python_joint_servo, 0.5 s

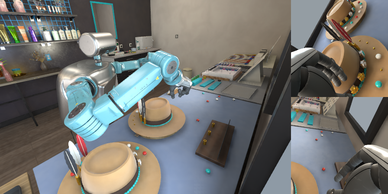R joints 108 62 -66 93 105 -75 22, 562 -260 1063, -14 40 -91, 94 34 0, 9, tips 16 30 124, 16 64 125, 7 44 74. L joints 100 39 -68 114 103 -73 -13, 439 56 972, 0 0 -100, -2 100 0, 25, tips 15 -27 125, 24 -67 125, 6 -67 125. Torso joints 187. Base. Camera 467 -794 1320, -8 90 -44, 100 6 -6
right.servo_j([1.878, 1.077, -1.154, 1.620, 1.838, -1.305, 0.389])
right.gripper.move(0.009)
right.move_thumb(0.016, 0.030, 0.124)
right.move_index(0.016, 0.064, 0.125)
right.move_middle(0.007, 0.044, 0.074)
left.servo_j([1.737, 0.677, -1.189, 1.993, 1.799, -1.266, -0.231])
left.gripper.move(0.025)
left.move_thumb(0.015, -0.027, 0.125)
left.move_index(0.024, -0.067, 0.125)
left.move_middle(0.006, -0.067, 0.125)
torso.move(0.187)
base.move(0.000, 0.000, 0.000)

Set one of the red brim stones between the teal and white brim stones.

right.move_thumb(0.015, 0.030, 0.124)
left.servo_j([1.760, 0.707, -1.175, 1.965, 1.795, -1.284, -0.195])
left.move_thumb(0.015, -0.026, 0.125)
